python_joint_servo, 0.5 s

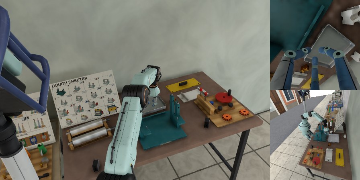R joints 33 56 46 12 64 -41, 595 -358 103, 16 2 -99, 98 7 16, 25, tips 0 -21 147, 18 10 147, -18 10 146. Torso joints 251. Base. Camera -455 -5 978, 80 -19 -57, -30 -95 -10
arm.servo_j([0.567, 0.974, 0.797, 0.208, 1.124, -0.711])
arm.gripper.move(0.025)
arm.move_thumb(0.000, -0.021, 0.147)
arm.move_index(0.018, 0.010, 0.147)
arm.move_middle(-0.018, 0.010, 0.146)
torso.move(0.251)
base.move(0.000, 0.000, 0.000)

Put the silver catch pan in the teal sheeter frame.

arm.servo_j([0.569, 1.043, 0.760, 0.211, 1.077, -0.695])
arm.gripper.move(0.026)
arm.move_index(0.019, 0.010, 0.146)
